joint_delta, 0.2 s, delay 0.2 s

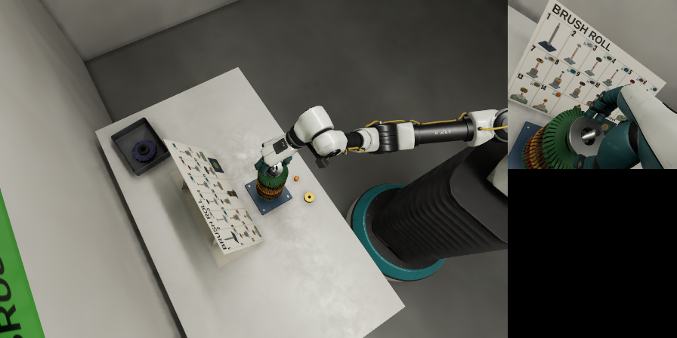R joints 58 42 73 26 -92 6, 571 -571 266, 0 0 -100, 92 -38 0, 50, tips 15 13 124, 24 77 125, 6 78 125, -10 43 56, -22 42 51. Torso joints 287. Base. Camera 870 -367 1145, -26 -26 -93, -74 67 2

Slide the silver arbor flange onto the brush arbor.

R486502502505511504486t500506500i500497500m500497500r500499500l500500500 B500500500
